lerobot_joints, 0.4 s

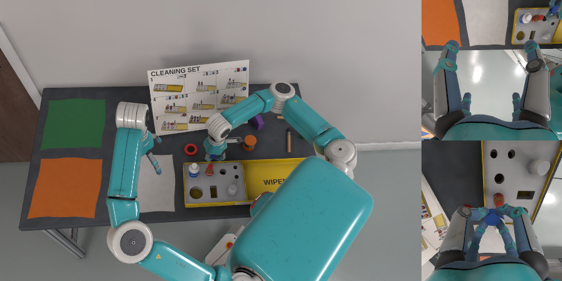R joints 74 35 -61 106 82 -100 -10, 409 -92 953, -1 0 -100, -3 100 0, 18, tips 0 -15 121, 17 0 122, 0 16 122, -15 0 122. L joints 111 48 -70 72 -69 110 -37, 491 174 1222, 0 0 -100, 0 -100 0, 126, tips 0 73 123, 73 0 123, 0 -73 123, -73 0 123. Torso joints 442. Base. Camera 87 436 2167, 27 -41 -87, -75 -66 8
{"right_j1.pos": 74.3, "right_j2.pos": 35.4, "right_j3.pos": -60.5, "right_j4.pos": 105.6, "right_j5.pos": 82.4, "right_j6.pos": -100.1, "right_j7.pos": -9.8, "right_grip.pos": 14, "right_thumb_x.pos": 0.0, "right_thumb_y.pos": -15.5, "right_thumb_z.pos": 121.4, "right_index_x.pos": 16.5, "right_index_y.pos": 0.0, "right_index_z.pos": 122.1, "right_middle_x.pos": 0.0, "right_middle_y.pos": 15.6, "right_middle_z.pos": 122.2, "right_ring_x.pos": -14.6, "right_ring_y.pos": 0.0, "right_ring_z.pos": 122.1, "left_j1.pos": 111.2, "left_j2.pos": 47.7, "left_j3.pos": -69.8, "left_j4.pos": 71.7, "left_j5.pos": -69.0, "left_j6.pos": 110.4, "left_j7.pos": -37.1, "left_grip.pos": 100, "left_thumb_x.pos": 0.0, "left_thumb_y.pos": 72.7, "left_thumb_z.pos": 123.1, "left_index_x.pos": 72.8, "left_index_y.pos": 0.0, "left_index_z.pos": 123.1, "left_middle_x.pos": 0.0, "left_middle_y.pos": -72.8, "left_middle_z.pos": 123.1, "left_ring_x.pos": -72.8, "left_ring_y.pos": 0.0, "left_ring_z.pos": 123.1, "t1.pos": 442.2, "forward.pos": 0.0, "left.pos": 0.0, "turn_left.pos": 0.0}

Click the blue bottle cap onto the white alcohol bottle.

{"right_j1.pos": 78.4, "right_j2.pos": 24.4, "right_j3.pos": -62.7, "right_j4.pos": 90.1, "right_j5.pos": 79.9, "right_j6.pos": -98.3, "right_j7.pos": -13.6, "right_grip.pos": 2, "right_thumb_x.pos": 0.0, "right_thumb_y.pos": 14.3, "right_thumb_z.pos": 98.3, "right_index_x.pos": -24.5, "right_index_y.pos": 0.0, "right_index_z.pos": 86.1, "right_middle_x.pos": 1.0, "right_middle_y.pos": -25.4, "right_middle_z.pos": 81.2, "right_ring_x.pos": 26.1, "right_ring_y.pos": 0.0, "right_ring_z.pos": 82.4, "left_j1.pos": 111.3, "left_j2.pos": 47.7, "left_j3.pos": -69.8, "left_j4.pos": 71.6, "left_j5.pos": -69.0, "left_j6.pos": 110.4, "left_j7.pos": -37.0, "left_grip.pos": 100, "left_thumb_x.pos": 0.0, "left_thumb_y.pos": 72.7, "left_thumb_z.pos": 123.1, "left_index_x.pos": 72.8, "left_index_y.pos": 0.0, "left_index_z.pos": 123.1, "left_middle_x.pos": 0.0, "left_middle_y.pos": -72.8, "left_middle_z.pos": 123.1, "left_ring_x.pos": -72.8, "left_ring_y.pos": 0.0, "left_ring_z.pos": 123.1, "t1.pos": 442.3, "forward.pos": 0.0, "left.pos": 0.0, "turn_left.pos": 0.0}
